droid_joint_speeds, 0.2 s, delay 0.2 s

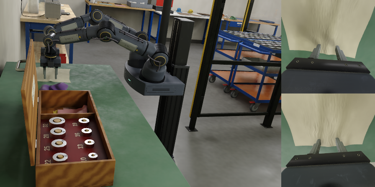R joints -5 68 3 44 -24 71 -75, 662 -138 20, 0 0 -100, 100 0 0, 50. L joints -9 72 6 40 -20 72 -72, 662 64 22, 0 -10 -99, -100 0 0, 50. Torso joints 515. Base. Camera 691 1737 616, -31 -88 -37, -95 29 12

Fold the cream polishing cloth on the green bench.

[0.00, -0.02, -0.03, 0.08, 0.02, -0.06, 0.17, 0.54, 0.00, 0.10, 0.01, -0.16, -0.03, 0.05, -0.17, 0.54, 0.000, 0.000, 0.000, 0.00]
